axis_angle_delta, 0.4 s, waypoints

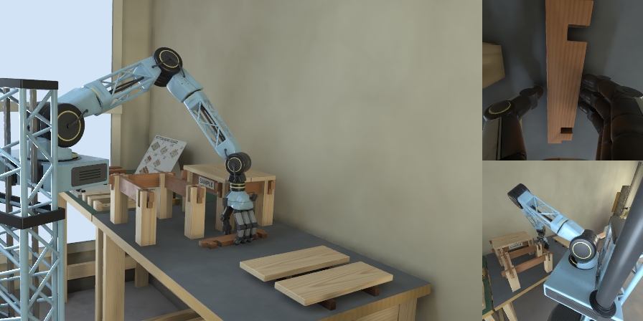R 602 -351 24, -1 -2 -100, -35 -94 3, 69, tips 0 -48 176, 30 44 178, 0 44 178, -30 44 178. Base. Camera -878 -1193 565, 86 49 -15, 50 -87 5

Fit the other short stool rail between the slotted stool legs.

position: 0.0 -0.1 -0.1; rotation: -0.91 0.40 -0.08 0.4; gripper: 4.0; thumb: 0.0 3.3 -0.7; index: 0.0 -2.0 -0.3; middle: 0.0 -2.0 -0.3; ring: 0.0 -2.0 -0.3
base: 0.0 0.0 0.0
